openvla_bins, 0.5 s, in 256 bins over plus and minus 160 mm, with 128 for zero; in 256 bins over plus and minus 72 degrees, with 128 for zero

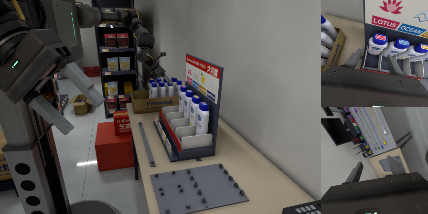R -129 9 334, 65 73 21, -75 57 34, 70. L 51 -154 1226, 68 61 41, 21 37 -90, 72. Base. Camera 607, -1 -93 -38

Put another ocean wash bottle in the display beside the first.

128 128 128 128 128 128 163 85 108 211 128 128 128 167 128 128 128
